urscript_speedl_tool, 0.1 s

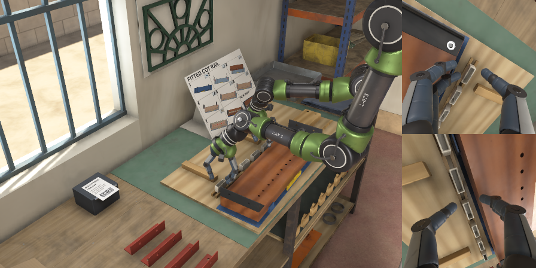R 224 936 1418, 20 97 -14, 63 -24 -74, 53, tips 0 -31 146, 12 27 147, -12 51 147. L 51 931 1175, -9 99 -13, -97 -5 24, 40, tips 0 31 146, 12 -30 147, -12 -22 147. Base. Camera 1033, -1 54 84, 100 2 0

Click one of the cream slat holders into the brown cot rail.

speedl(in_tool([-0.079, -0.006, 0.012, -0.08, 0.01, -0.40]), a=5) # right
rq_move(163) # right
set_thumb([0.000, 0.000, 0.000]) # right
set_index([0.000, 0.000, 0.000]) # right
set_middle([0.000, 0.000, 0.000]) # right
speedl(in_tool([-0.056, 0.025, 0.012, -0.02, 0.09, 0.81]), a=5) # left
rq_move(190) # left
set_thumb([0.000, -0.040, -0.024]) # left
set_index([0.000, 0.023, -0.010]) # left
set_middle([0.000, 0.054, -0.015]) # left
set_base([0.000, 0.000, 0.00])
